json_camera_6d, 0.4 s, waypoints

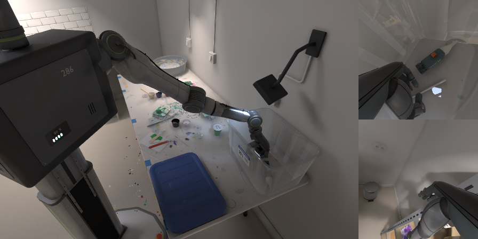R -195 211 106, 6 79 60, 91 20 -36, 114, tips 18 -13 147, 25 124 148, 5 125 149, -15 125 145, -33 123 122. L 418 211 1134, -28 75 59, -93 -36 2, 8, tips 20 -39 128, 20 -77 132, 8 -52 88, -12 -48 78, -25 -46 71. Camera 903, -7 -79 -60
{"right": {"position": [-0.195, 0.211, 0.106], "rotation": [0.408, -0.573, 0.710, 0.911, 0.203, -0.360], "gripper": 0.114, "thumb": [0.018, -0.013, 0.147], "index": [0.025, 0.124, 0.148], "middle": [0.005, 0.125, 0.149], "ring": [-0.015, 0.125, 0.145], "little": [-0.033, 0.123, 0.122]}, "left": {"position": [0.418, 0.211, 1.134], "rotation": [-0.230, 0.547, -0.805, -0.931, -0.364, 0.018], "gripper": 0.008, "thumb": [0.020, -0.039, 0.128], "index": [0.020, -0.077, 0.132], "middle": [0.008, -0.052, 0.088], "ring": [-0.012, -0.048, 0.078], "little": [-0.025, -0.046, 0.071]}}

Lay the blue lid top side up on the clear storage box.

{"right": {"position": [-0.197, 0.211, 0.106], "rotation": [0.408, -0.573, 0.710, 0.911, 0.201, -0.361], "gripper": 0.114, "thumb": [0.018, -0.013, 0.147], "index": [0.025, 0.124, 0.148], "middle": [0.005, 0.125, 0.149], "ring": [-0.015, 0.125, 0.145], "little": [-0.033, 0.123, 0.122]}, "left": {"position": [0.408, 0.173, 1.103], "rotation": [-0.200, 0.490, -0.848, -0.959, -0.275, 0.068], "gripper": 0.006, "thumb": [0.021, -0.038, 0.128], "index": [0.021, -0.073, 0.130], "middle": [0.008, -0.052, 0.089], "ring": [-0.012, -0.048, 0.078], "little": [-0.025, -0.046, 0.071]}}
